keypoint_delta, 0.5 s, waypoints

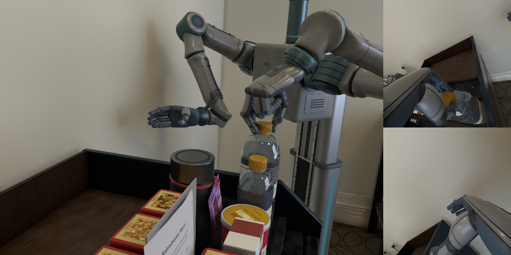R -75 273 1022, -44 4 -90, -90 -10 43, 92, tips 15 -6 122, 22 100 120, 4 101 122, -13 101 119, -28 99 100. L 148 193 673, 0 100 0, 98 0 20, 24, tips 15 -23 121, 24 -61 122, 6 -64 123, -8 -28 64, -17 -31 56. Camera 447, 1 28 96, 100 -2 0

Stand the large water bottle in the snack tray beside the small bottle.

R500500500496500502504500498t500500500i500500500m500500500r500500500 L500496500487501496515501502t502468487i497515495m499518491r500500499l501501501
